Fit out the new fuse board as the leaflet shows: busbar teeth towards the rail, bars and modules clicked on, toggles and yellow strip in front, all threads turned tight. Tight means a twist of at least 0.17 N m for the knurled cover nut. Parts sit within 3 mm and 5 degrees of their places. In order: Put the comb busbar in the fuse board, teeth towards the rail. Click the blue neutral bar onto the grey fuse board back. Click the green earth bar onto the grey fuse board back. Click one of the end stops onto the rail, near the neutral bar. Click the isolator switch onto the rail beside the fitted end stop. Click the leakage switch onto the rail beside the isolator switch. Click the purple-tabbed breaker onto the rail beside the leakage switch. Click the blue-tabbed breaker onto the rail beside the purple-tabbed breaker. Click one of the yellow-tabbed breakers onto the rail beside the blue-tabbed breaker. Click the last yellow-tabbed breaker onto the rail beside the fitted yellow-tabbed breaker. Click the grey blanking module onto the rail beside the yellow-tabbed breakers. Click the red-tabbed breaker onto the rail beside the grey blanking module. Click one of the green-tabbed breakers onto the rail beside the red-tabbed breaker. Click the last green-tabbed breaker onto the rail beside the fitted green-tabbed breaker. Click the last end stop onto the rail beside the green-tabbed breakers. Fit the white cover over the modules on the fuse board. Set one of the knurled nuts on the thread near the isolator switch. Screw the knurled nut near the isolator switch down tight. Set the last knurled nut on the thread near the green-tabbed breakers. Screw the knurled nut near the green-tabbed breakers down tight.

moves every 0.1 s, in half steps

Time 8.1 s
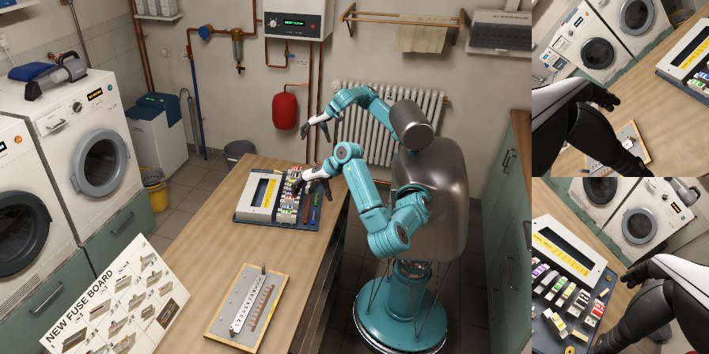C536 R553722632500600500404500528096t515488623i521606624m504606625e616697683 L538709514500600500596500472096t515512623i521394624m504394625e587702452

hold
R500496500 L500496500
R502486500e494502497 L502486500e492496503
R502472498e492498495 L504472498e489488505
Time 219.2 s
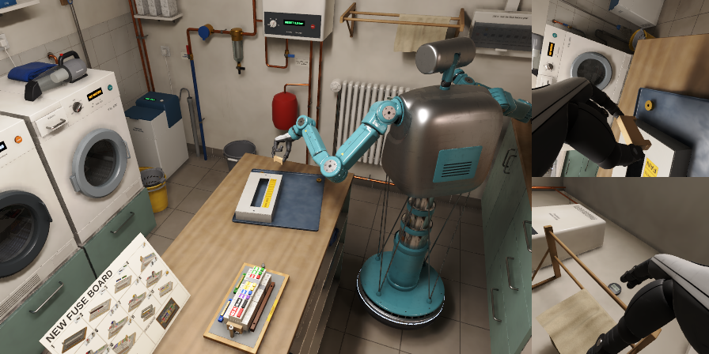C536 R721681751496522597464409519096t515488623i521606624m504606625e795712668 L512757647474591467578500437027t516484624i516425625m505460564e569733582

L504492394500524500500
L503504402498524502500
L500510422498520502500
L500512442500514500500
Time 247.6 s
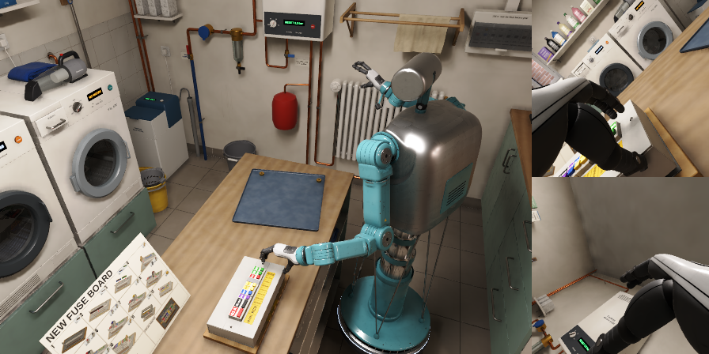C536 R610681707447522582460409499096t515488623i521606624m504606625e716712673 L505767489463592515583540462068t515495625i521412625m504412625e597753509

L496508502
L498508502
L500506500
L502504498
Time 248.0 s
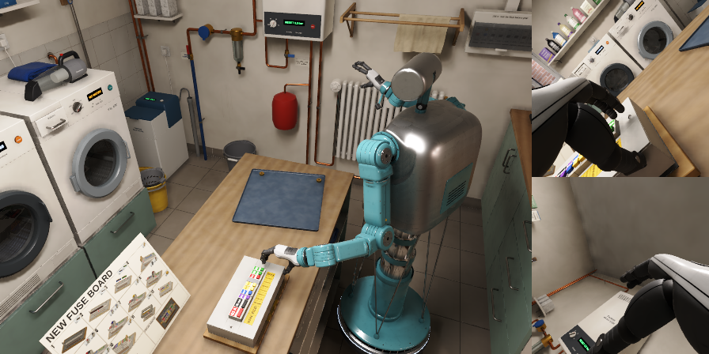C536 R610681707447522582460409499096t515488623i521606624m504606625e716712673 L506769489462591514583541462065t515492624i521412625m504412625e598753509

L506498499
L508494497e501502506
L506496499t499494500e499502506
Lt499497501
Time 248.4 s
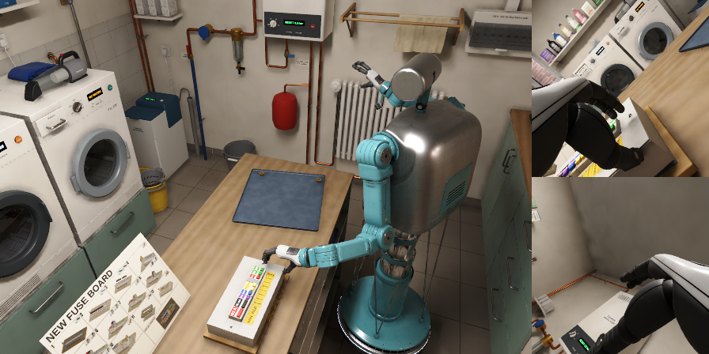C536 R610681707447522582460409499096t515488623i521606624m504606625e716712673 L507768488461591515583541462060t515487624i521412625m504412625e599754510

Lt500499501
Lt500501501
Lt500505500
Lt500507500
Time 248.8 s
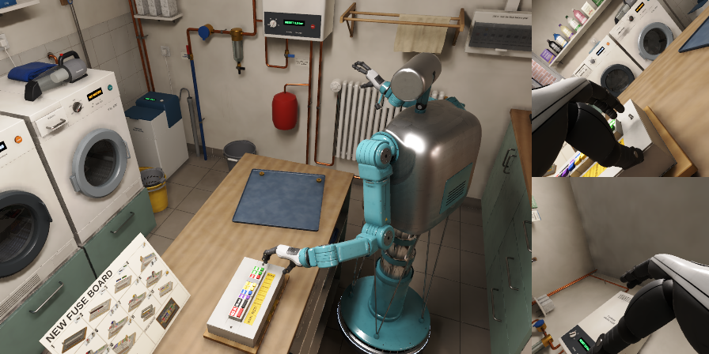C536 R610681707447522582460409499096t515488623i521606624m504606625e716712673 L507768489461591515582542462060t515487625i521412625m504412625e599754510

L500498500t501507499
L500482500
L500464500
L500450498t500501500
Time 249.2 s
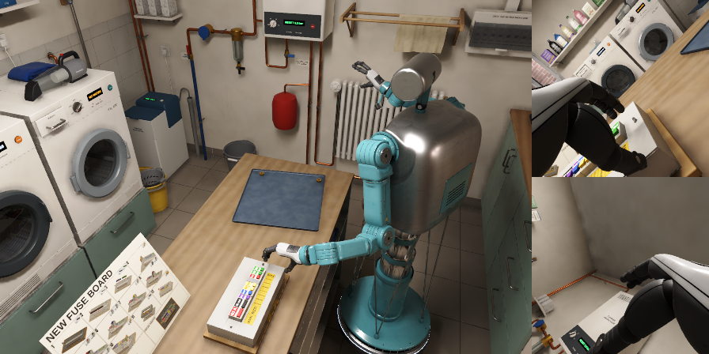C536 R610681707447522582460409499096t515488623i521606624m504606625e716712673 L507764489461591515583541462067t515494624i521412625m504412625e599753509

L500444498
L500462500
hold
hold
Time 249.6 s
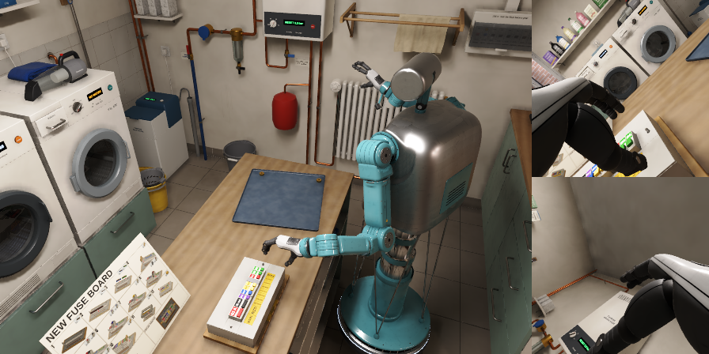C536 R610681707447522582460409499096t515488623i521606624m504606625e716712673 L507757488461591515583541462067t515494624i521412625m504412625e598752505

hold
Li500499500m500501500
Lt500504500i498495500m500513496
Lt500510500i496488500m500534480
Lt500515499i495485499m501540462
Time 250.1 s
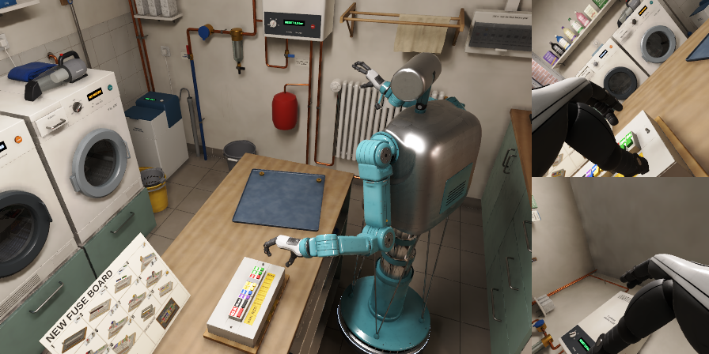C536 R610681707447522582460409499096t515488623i521606624m504606625e716712673 L507757488461591515582542462066t515501625i519403626m504436614e598752505

Lt500514499i496488498m502530458
hold
hold
Lm500501494
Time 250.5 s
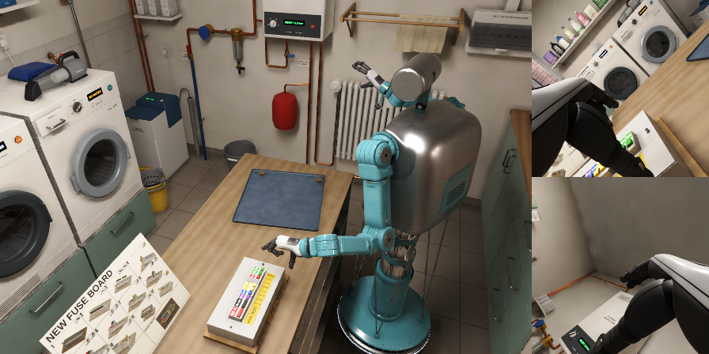C536 R610681707447522582460409499096t515488623i521606624m504606625e716712673 L507757488461591515582542462070t515512623i516397625m506457578e598752505

Lm500500495
hold
hold
hold
hold
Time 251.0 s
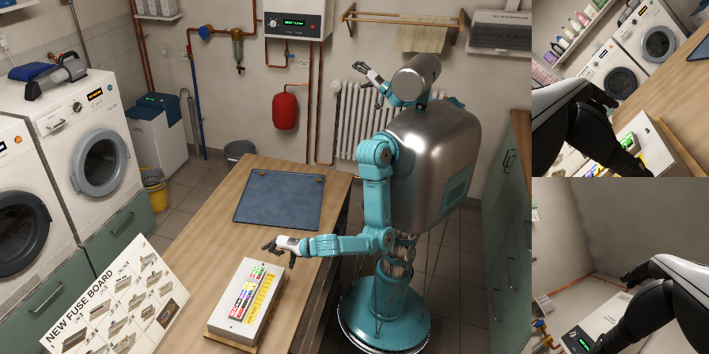C536 R610681707447522582460409499096t515488623i521606624m504606625e716712673 L507757488461591515582542462070t515512623i516397625m506456574e598752505

Le523488476
Le541474456
Le544466450
Le539464454
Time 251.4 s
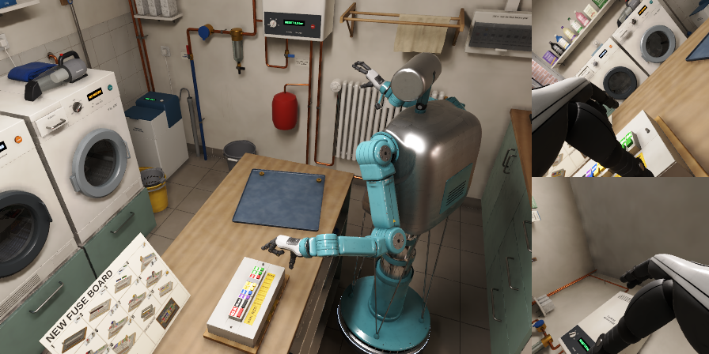C536 R610681707447522582460409499096t515488623i521606624m504606625e716712673 L507757488461591515583541462070t515512623i516397625m506456574e604747498

Le537462454
Le528468463
hold
hold
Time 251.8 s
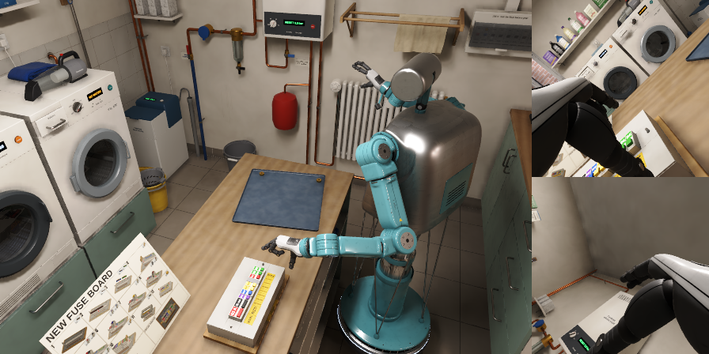C536 R610681707447522582460409499096t515488623i521606624m504606625e716712673 L507757488461591515583541462070t515512623i516397625m506456574e610741491

hold
hold
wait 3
L480498522500500498500t500494502i499503501
L459496546499500494500t500489501i499508501
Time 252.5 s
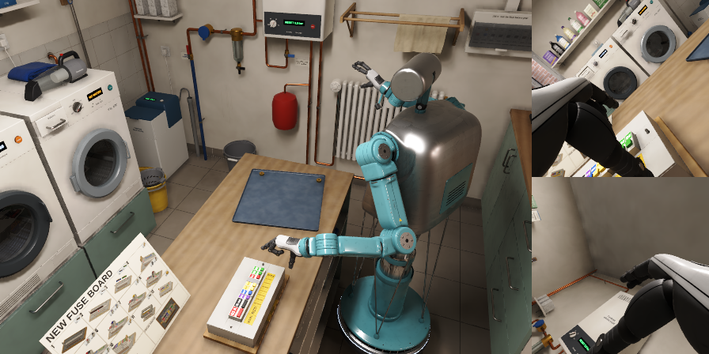C536 R610681707447522582460409499096t515488623i521606624m504606625e716712673 L506757490462591515583541462069t515511623i516397625m506456574e608742491

L440496568497500492500t500485501i500512501
L429496583497502492500i500511500
L426496590497502490500t500490499i500509499
L430496593495502489500t500488500i500510500e408512512
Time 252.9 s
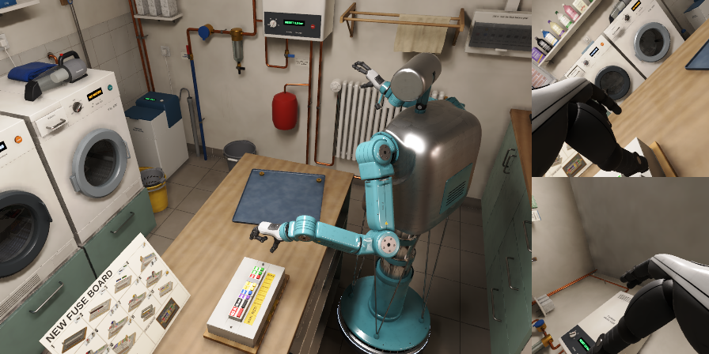C536 R610681707447522582460409499096t515488623i521606624m504606625e716712673 L492756507468594513585534460047t515496624i515411626m506456574e593743490

L433498595495502489500t500486500i500511500e407510522
L437498598495502489500t500488500i500512500e407506526
L441500600495502489500t500497500i500504500
L445502603495502489500t501483497i502518497m500500498
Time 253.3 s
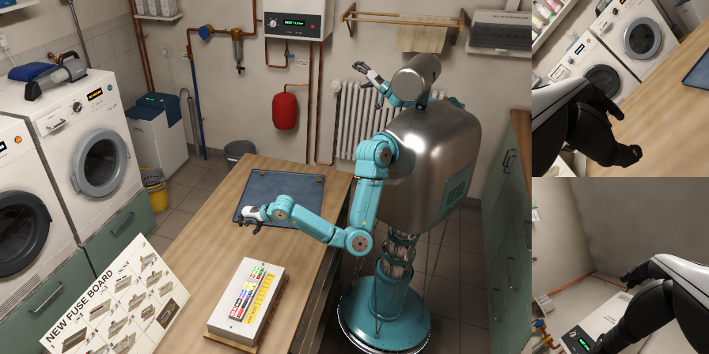C536 R610681707447522582460409499096t515488623i521606624m504606625e716712673 L479756528477597510587525458027t515482624i515424626m506457574e573745495

L448502605495502489500t500499500i500503500m500500501
L454502608495502489500t500501500m500500501
L462504611495502487500t500505501
L468508611495502487500
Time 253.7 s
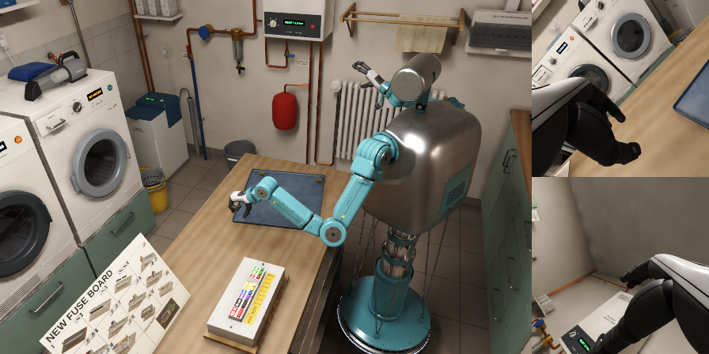C536 R610681707447522582460409499096t515488623i521606624m504606625e716712673 L469757551486599506588515456023t515480624i515428625m506457574e555742505

L476510612495502487500
L484510613495504487500e447488583
L490510608497504490500
L497510598497502490500
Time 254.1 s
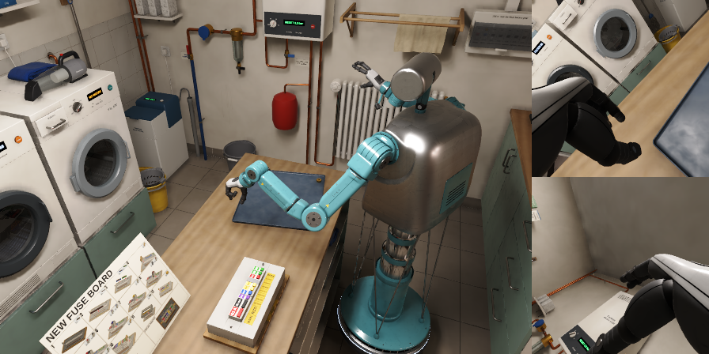C536 R610681707447522582460409499096t515488623i521606624m504606625e716712673 L465759575495600502588505454023t515480624i515427626m506456574e543739522

L503510579497502492500
L504506557499502494500
L503504530
hold
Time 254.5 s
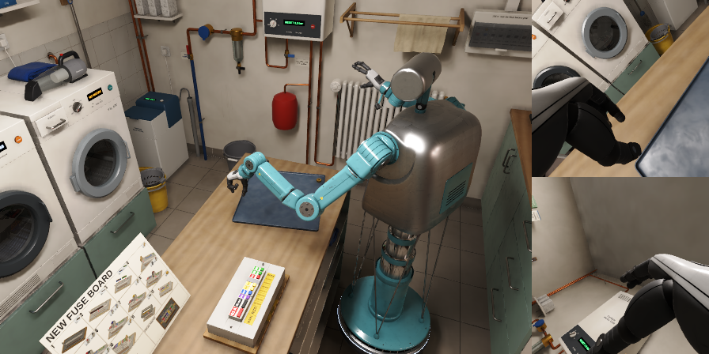C536 R610681707447522582460409499096t515488623i521606624m504606625e716712673 L466761587500600500588500453023t515480624i515427626m506456574e539737532

L502500500500500500500
hold
hold
B501499499
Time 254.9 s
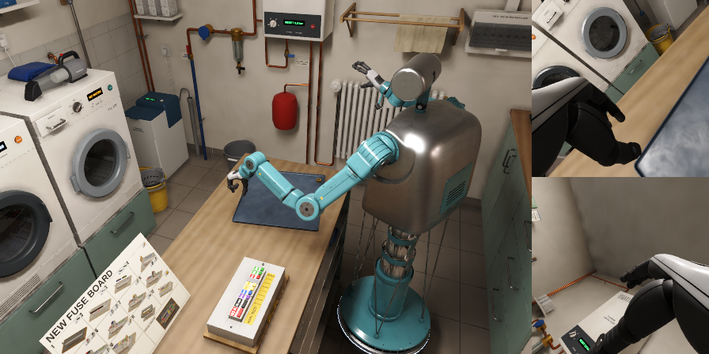C536 R610681707447522582460409499096t515488623i521606624m504606625e716712673 L466761587500600500588500453023t515480624i515427626m506456574e539738532

B504494490
B511484473
B517474456
B522466445
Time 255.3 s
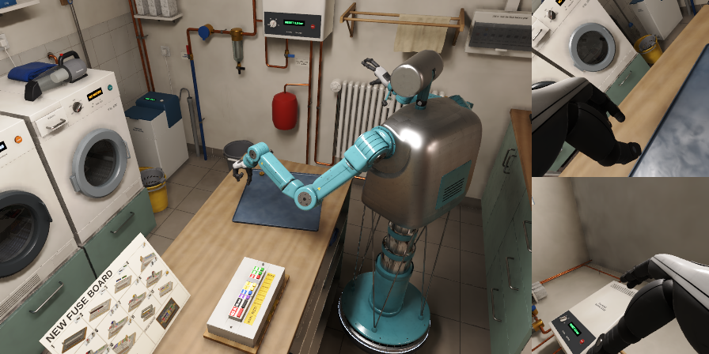C536 R627681719455522587459409503096t515488623i521606624m504606625e726712675 L472761614501600500583500444023t515480624i515427626m506456574e539738547

B523464441
B521466444
B517473454
B512483471
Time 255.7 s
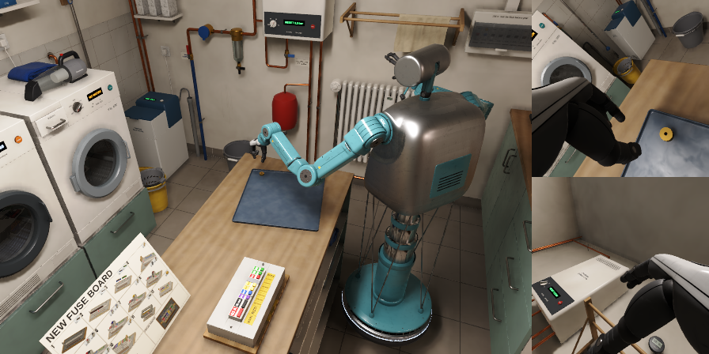C536 R658681736469522593461408509096t515488623i521606624m504606625e750712676 L488761656500600500573500432023t515480624i515427626m506456574e544738582

B504494489
L494502495
hold
hold
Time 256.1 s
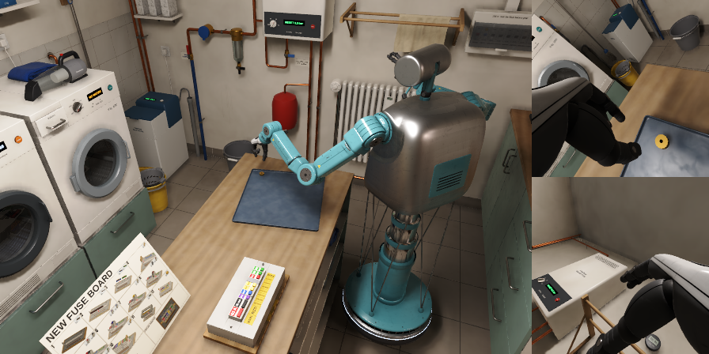C536 R658680735470522593460409509096t515488623i521606624m504606625e752712676 L488761657501600500573500432023t515480624i515427626m506457574e545738585

hold
hold
hold
hold
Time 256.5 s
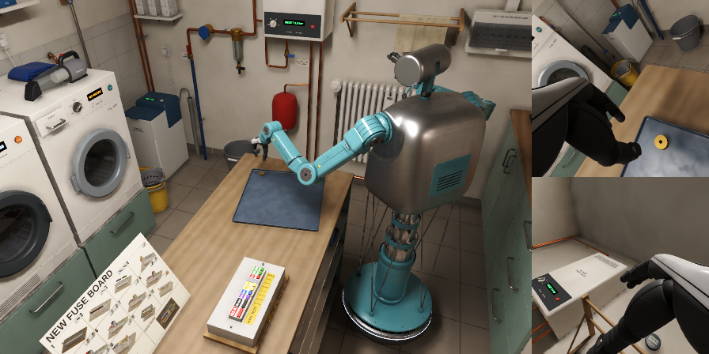C536 R658681736470522593461409509096t515488623i521606624m504606625e752712676 L489761657501600500573500431023t515480624i515427626m506457574e545738585

hold
L505534509500502500500
L510570515
L509596511
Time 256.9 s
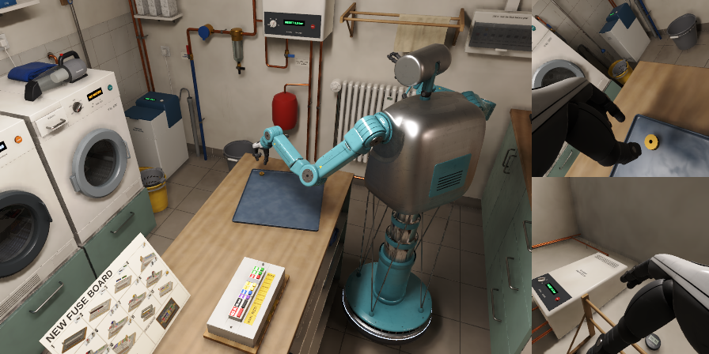C536 R658681736470522593461409509096t515488623i521606624m504606625e752712676 L490770660501600500572500431023t515480624i515427626m506456574e547739586

L504602504
L500586500
L500556500
L500528500
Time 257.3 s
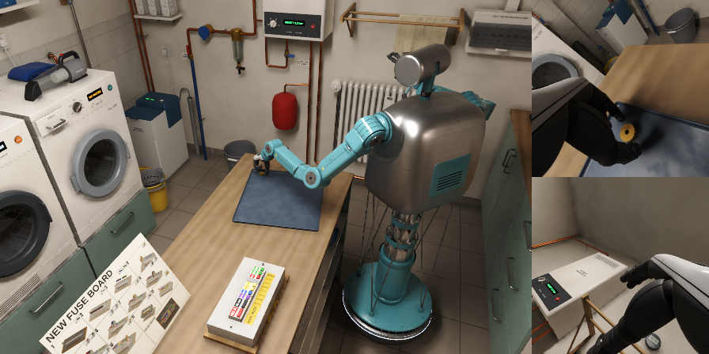C536 R658681736470522593461409509096t515488623i521606624m504606625e752712676 L490786660501600500572499431023t515480624i515427626m506456574e551743586

hold
hold
hold
L500500498500502502500t500495500i500505500
L500498498
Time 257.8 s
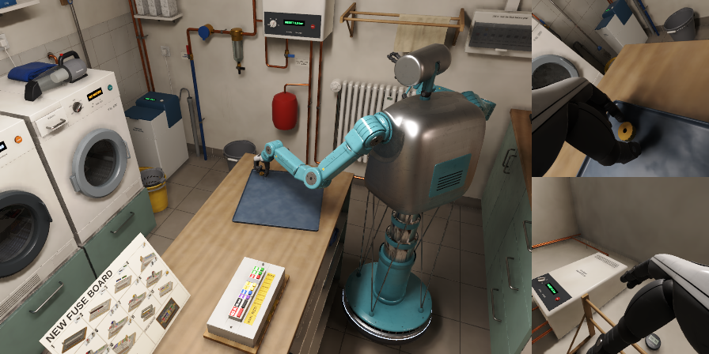C536 R658681736470522593461409509096t515488623i521606624m504606625e752712676 L490787660500600500572500430020t516478624i515429626m506457574e551743585

Lt500495500i500506500
Lt500496500i500506500
Lt500496500i500506500
Li500506500
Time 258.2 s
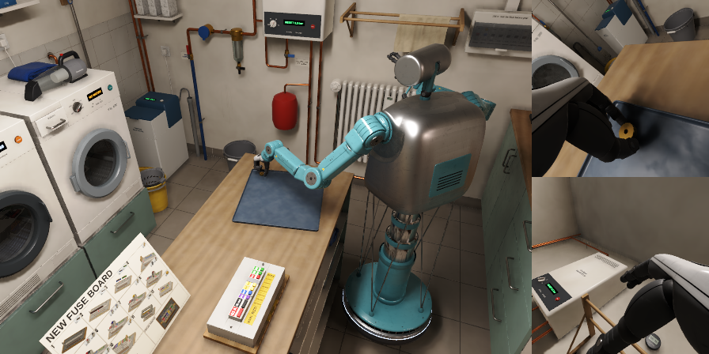C536 R658681736470522593461409509096t515488623i521606624m504606625e752712676 L490786660500600500572500430012t516473624i516436626m506456574e551743585

Lt499496500i500506500
Lt500493498i501509497
Lt502476492i504524490m500500497
Lt505461482i508537479
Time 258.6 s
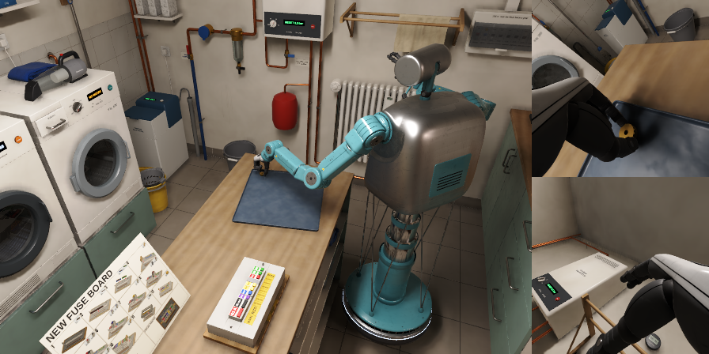C536 R658681736470522593461409509096t515488623i521606624m504606625e752712676 L490786660500600500572500430009t515472624i516439625m506456573e551743585

Lt506457478i509539476m500500497
Lt506457477i509540476m500500497
Lt506457478i508540476m499503492
hold
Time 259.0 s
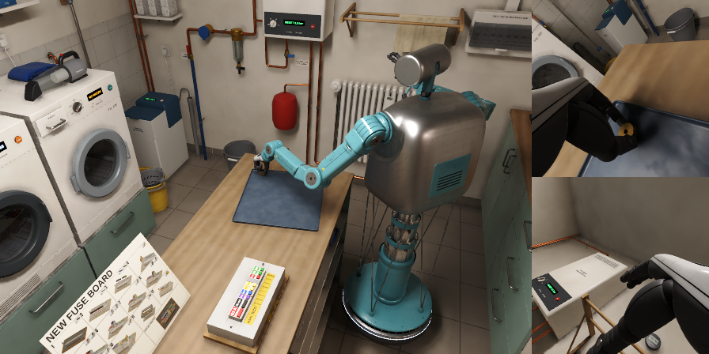C536 R658681736470522593461409509096t515488623i521606624m504606625e752712676 L490786660500600500572500430006t515470624i516439625m506458567e551743585

Lm499503495
Lt506458478
hold
hold
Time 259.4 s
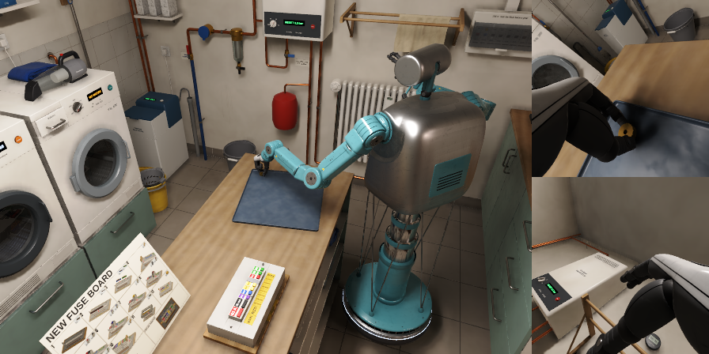C536 R658681736470522593461409509096t515488623i521606624m504606625e752712676 L490786660500600500572500430005t512470624i517439625m505460564e551743585

hold
hold
hold
hold
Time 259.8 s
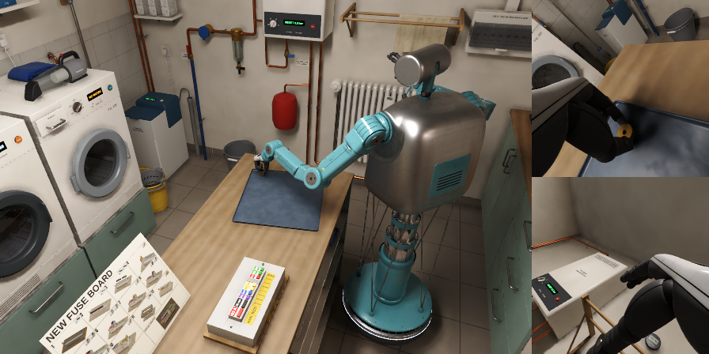C536 R658681736470522593461409509096t515488623i521606624m504606625e752712676 L490786660500600500572500430005t509469623i517439625m505460564e551743585

L500472500
L500440500
L500412500
L500400496
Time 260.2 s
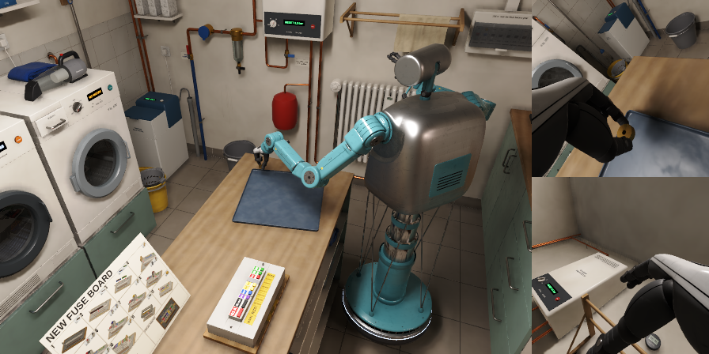C536 R658681736470522593461409509096t515488623i521606624m504606625e752712676 L490772660499600500572501430004t508469623i517439625m505460564e549741585

L500402480500506500500
L500418464500512498500
L499460452498514498500
L501500452498514498500
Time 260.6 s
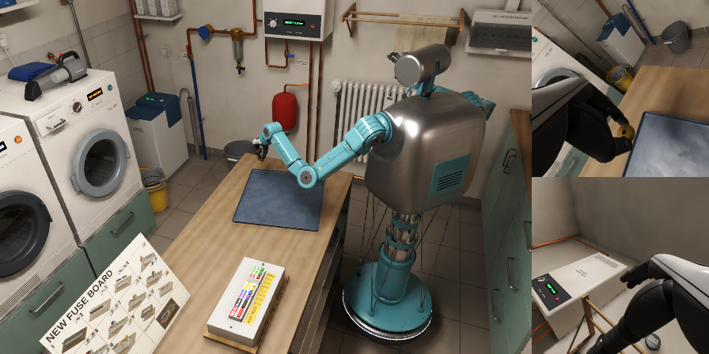C536 R658681736470522593461409509096t515488623i521606624m504606625e752712676 L490759652500600500566500425004t508469623i517439625m505460564e544738580

L501512470
L499506490500504500500
hold
hold
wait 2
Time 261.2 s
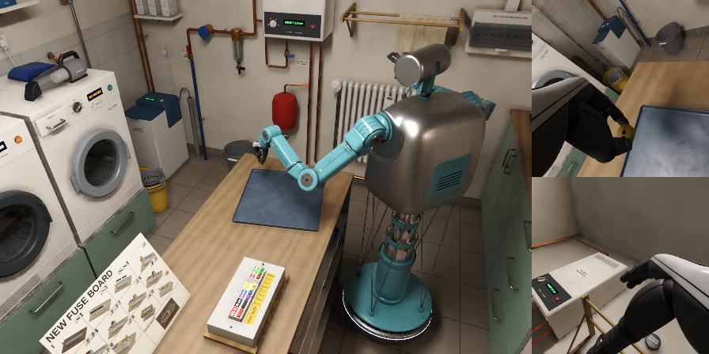C536 R658681736470522593461409509096t515488623i521606624m504606625e752712676 L490761649500600500563500423004t508469623i517439625m505460564e544738576

hold
L500502498
hold
L500500500
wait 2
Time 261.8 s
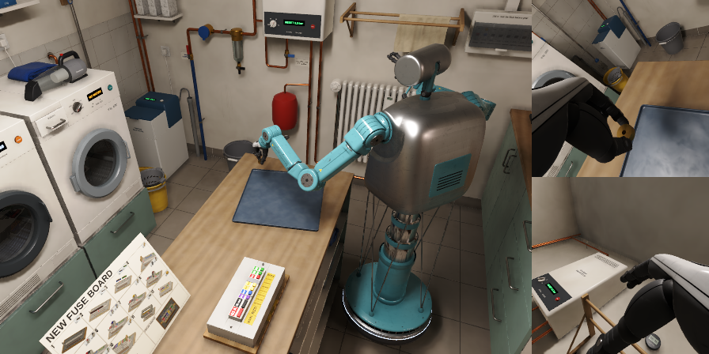C536 R658681736470522593461409509096t515488623i521606624m504606625e752712676 L490761649500600500563500423004t508469623i517439625m505460564e544738576

B499501501
B495505504
B489511509
B482517513
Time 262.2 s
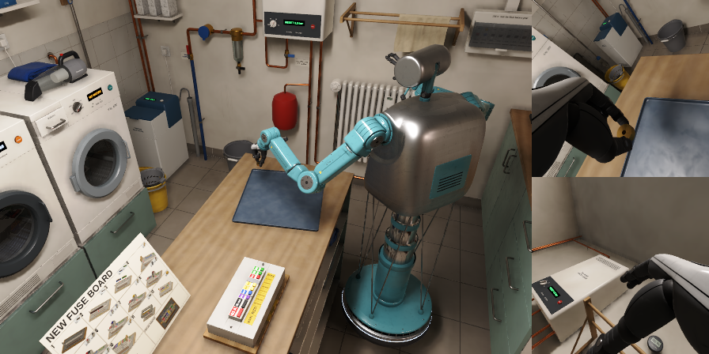C536 R654681732468522592461409509096t515488623i521606624m504606625e750712674 L488761642500600500565500424004t508469623i517439625m505460564e543738571

B476522517
B471526521
B467530525
B463534528
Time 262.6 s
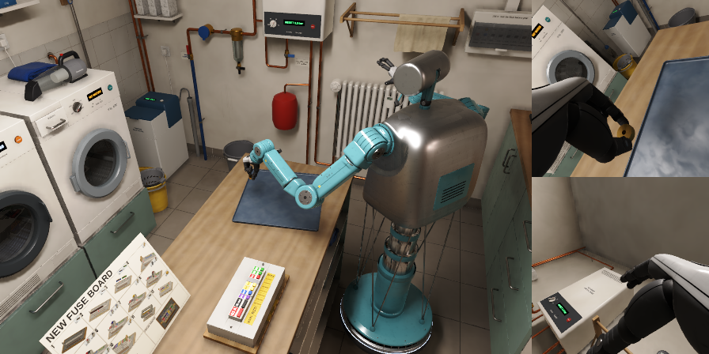C536 R639681714462522590460409506096t515488623i521606624m504606625e739712664 L479761613500600500570500429004t508469623i517439625m505460564e540738548

B459538531
B455541533
B452543535
B451545537
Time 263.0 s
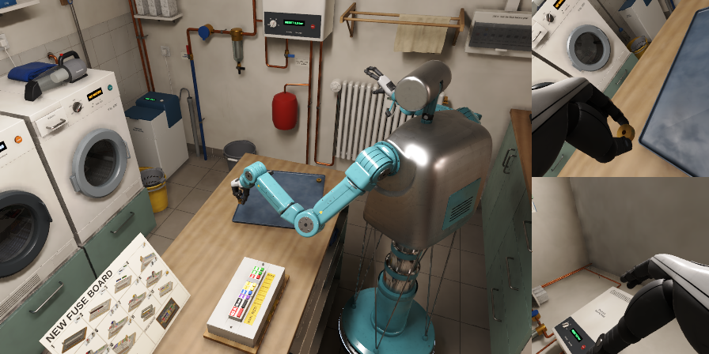C536 R618681685453522585460409501096t515488623i521606624m504606625e724712646 L470761567500600500577500436004t508469623i517439625m505460564e537738511

B450546538
B449546538
B448546538
B449545537
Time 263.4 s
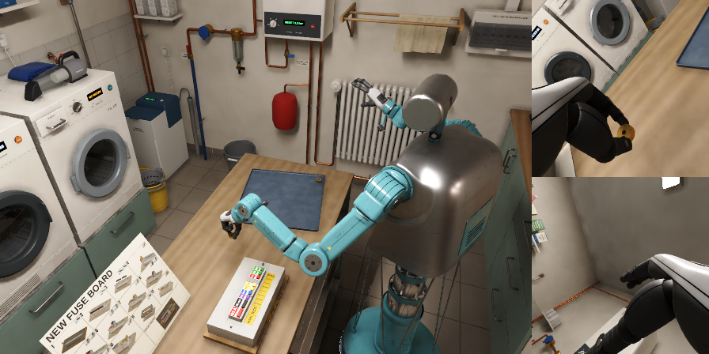C536 R598681651443522579460409497096t515488623i521606624m504606625e708712625 L465761516500600500584500446004t508468623i517439625m505460564e539738468

B451544536
B454542535
B457540533
B460536530
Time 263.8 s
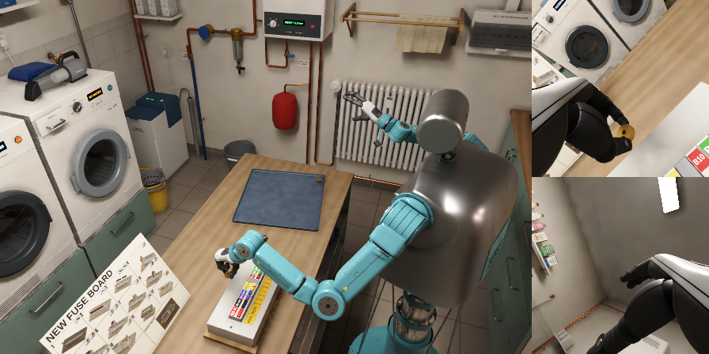C536 R584681618435522573460409492096t515488623i521606624m504606625e696712603 L466761470500600500589500455004t508468623i517439625m505460564e544738429

B464533526
B469529523
B474524520
B479519516
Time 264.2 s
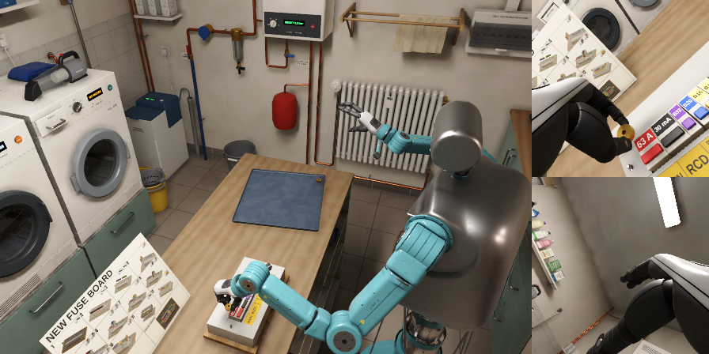C536 R577680596430522568461409490096t515488623i521606624m504606625e689712588 L469761440500600500592500461004t508468623i517439625m505460564e551738403

B485514511
B491509507
hold
hold
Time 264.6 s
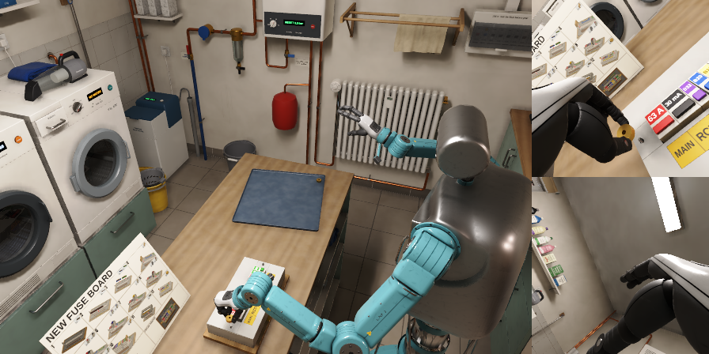C536 R576680590429522567461409489096t515488623i521606624m504606625e687712583 L470761433500600500593500463004t508468623i517439625m505460564e553738395

hold
hold
hold
hold
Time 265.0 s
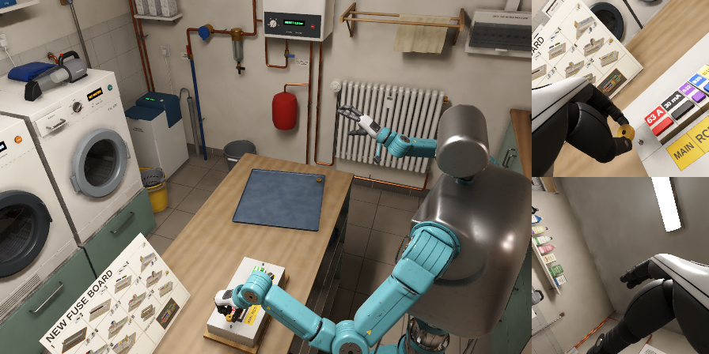C536 R576681590429522567461409489096t515488623i521606624m504606625e687712583 L470761433500600500593500463004t508468623i517439625m505460564e553738395

hold
hold
hold
L500516496
L503530494500498500500
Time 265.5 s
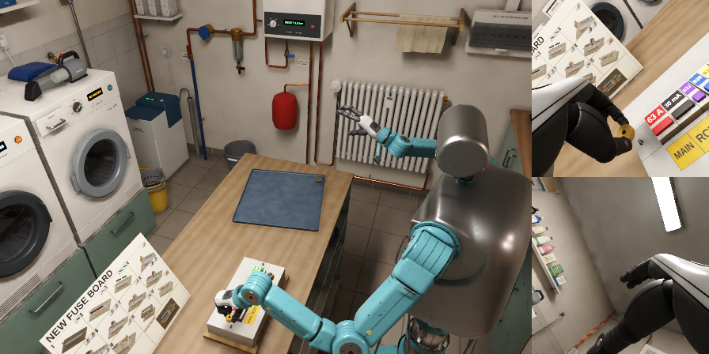C536 R576681590429522567461409489096t515488623i521606624m504606625e687712583 L470762433500600500593500463004t508468623i517439625m505460564e554739395

L503530494
L500522496
L498512500
hold
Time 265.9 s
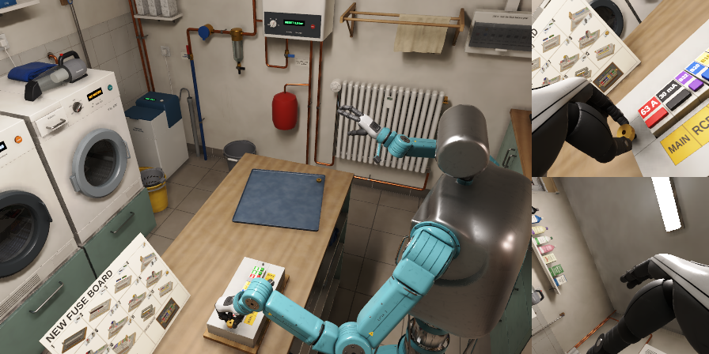C536 R576681590429522567461409489096t515488623i521606624m504606625e687712583 L471767432500600500593500464004t508468623i517439625m505460564e556740395

hold
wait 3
L500498502
hold
hold
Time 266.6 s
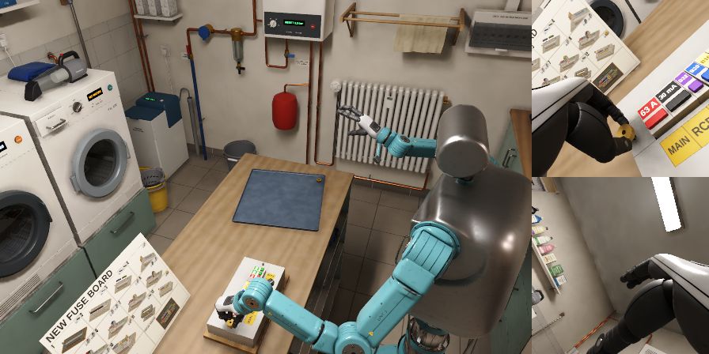C536 R576681590429522567461409489096t515488623i521606624m504606625e687712583 L471767432500600500593500464004t508468623i517439625m505460564e555740395

hold
L502502500
L502506498502498502500
L500508498
L500510500500500500500
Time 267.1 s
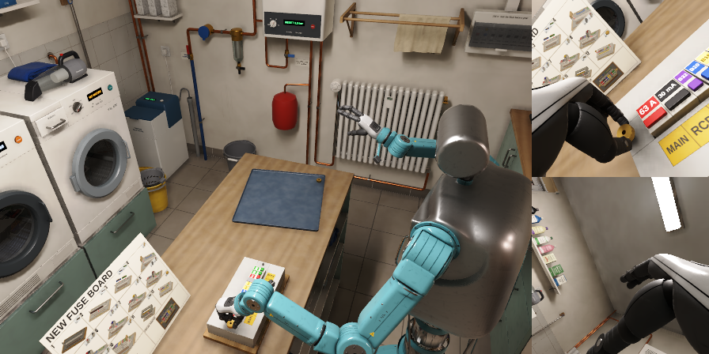C536 R576681590429522567461409489096t515488623i521606624m504606625e687712583 L471768432499600501593501464004t508468623i517439625m505460564e556741395

L500510500
L500510500
hold
L502510500
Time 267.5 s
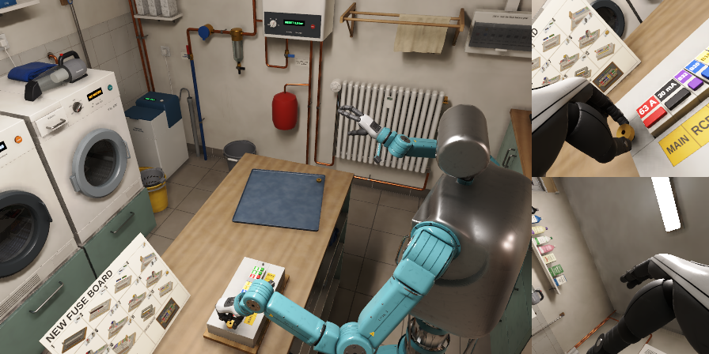C536 R576681590429522567461409489096t515488623i521606624m504606625e687712583 L471768432499600500593501464004t507468623i517439625m505460564e556741395

hold
hold
L500506500
L500504502
hold
